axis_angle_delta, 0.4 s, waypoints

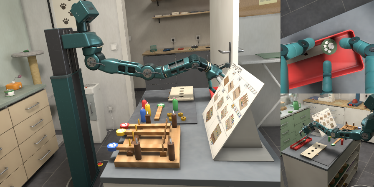R 829 -61 71, 47 -10 -87, -74 -59 -33, 52, tips 0 -35 152, 30 17 152, -29 17 152. Base. Camera 540 -1375 466, -14 95 -28, 99 12 -10

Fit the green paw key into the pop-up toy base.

position: 0.0 0.0 9.7; gripper: 5.2; thumb: 0.0 0.1 0.0; index: 0.0 0.1 0.0; middle: 0.0 0.1 0.0
base: 0.0 0.0 0.0
